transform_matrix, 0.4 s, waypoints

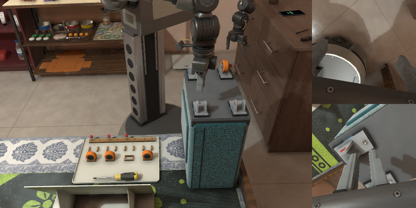R 582 -235 968, 1 0 -100, -56 83 -1, 18. L 130 525 673, 0 -1 -100, 100 4 0, 110. Base. Camera 1154 -830 1521, -65 46 -61, 60 80 -4
right matrix: -0.828 -0.561 0.010 0.582 -0.561 0.828 -0.003 -0.235 -0.006 -0.008 -1.000 0.968; gripper: 0.018
left matrix: -0.042 0.999 -0.003 0.130 0.999 0.042 -0.006 0.525 -0.006 -0.004 -1.000 0.673; gripper: 0.110
base: 0.000 0.000 0.000

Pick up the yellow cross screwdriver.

right matrix: -0.781 -0.625 -0.009 0.569 -0.625 0.781 0.000 -0.236 0.007 0.006 -1.000 0.969; gripper: 0.044
left matrix: -0.043 0.999 -0.003 0.131 0.999 0.043 -0.006 0.525 -0.006 -0.003 -1.000 0.673
